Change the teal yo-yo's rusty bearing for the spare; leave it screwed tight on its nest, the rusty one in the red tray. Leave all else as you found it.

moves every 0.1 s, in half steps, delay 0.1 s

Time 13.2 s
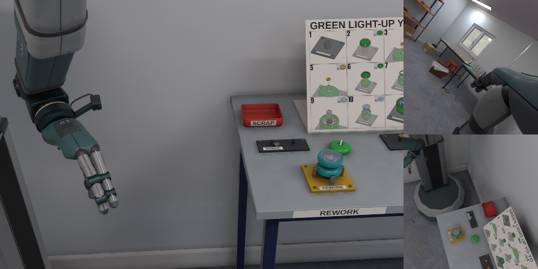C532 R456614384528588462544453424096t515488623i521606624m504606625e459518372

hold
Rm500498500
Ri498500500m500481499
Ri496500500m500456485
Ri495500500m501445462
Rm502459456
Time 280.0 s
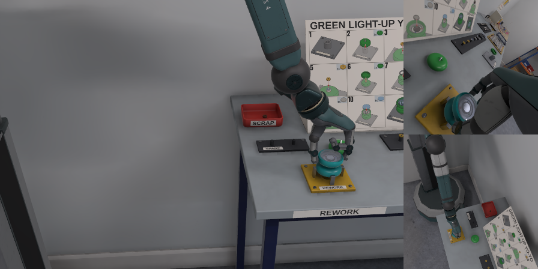C532 R568643449501600492599500513035t516512624i515579626m507543574e498512444

R499500496524536499500m500500497
R499500492545562497500t501514498i501485498m500500497
R497500490554572490500t504514498i501486498m500500497
R494502487557572483500t506513499m500500497
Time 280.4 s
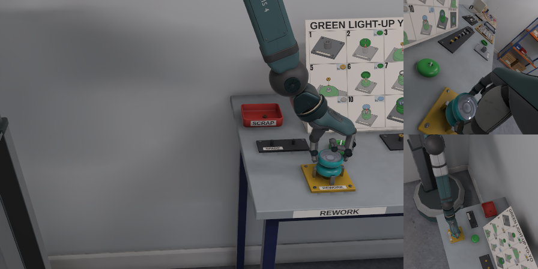C532 R568643449503599515598500481032t511513624i516578625m507543570e498513442

R491504489558568475500t507513499m500500497
R489506489560562467500
R487510488560554455500t508513499i499486498m500500497
R485510488556544451500
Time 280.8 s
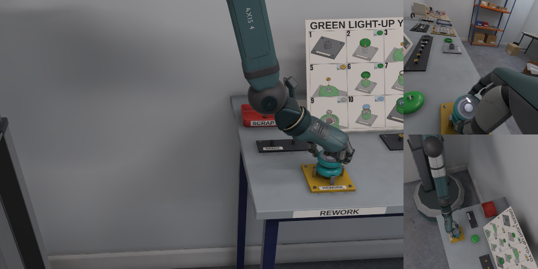C532 R569643450538580547578500437032t513514624i517579625m507543566e496522441

R487508488536526468500
R489504489m500501498
R491502489502504498500
hold
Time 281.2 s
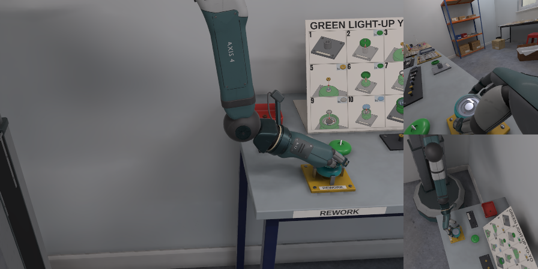C532 R568643449559560554567501426031t517516624i516579626m507544564e494529441

R495500493
Rt500508499i500489499m500501500
Rt500503500i500496500m500501500
Rt500499500i500501500m500499500
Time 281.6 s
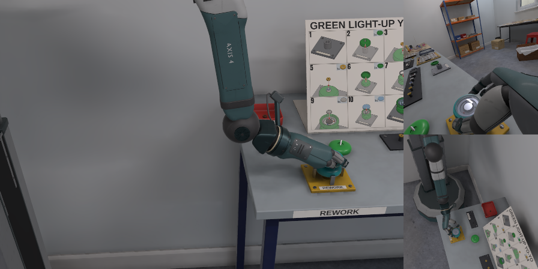C532 R568643449560559554567501426032t517515624i515579626m507545563e493530441

Rt500497500i500503500m500499500
Rt500496500i500505500
Rt499488500i500512500m500499505
Ri500510500m500500506
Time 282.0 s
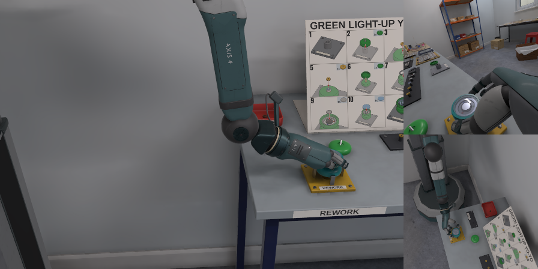C532 R567643448560559554567501425039t517510625i515584626m507544563e493529440

Rt499493500i500505500m500501507
Rt499499500m500500506
Rm500500505
hold
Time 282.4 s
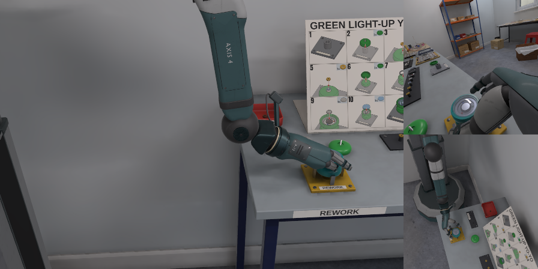C532 R567643448560559554567501426051t516502625i515592626m507544572e493529440

Rt499500500
hold
R500496500
R500476500
R500454500498500500500
